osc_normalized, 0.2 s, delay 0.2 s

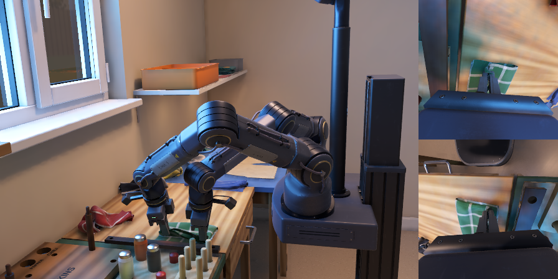R 364 256 789, 9 -33 -94, -9 94 -34, 3. L 491 237 786, -5 -33 -94, 17 -93 32, 4. Base. Camera 41 1355 1353, 25 -94 -23, -97 -25 -4

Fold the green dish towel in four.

[0.000, 0.000, 0.000, 0.000, 0.000, 0.000, 0.68, 0.000, 0.000, 0.000, 0.000, 0.000, 0.000, 0.68, 0.000, 0.000, 0.000]
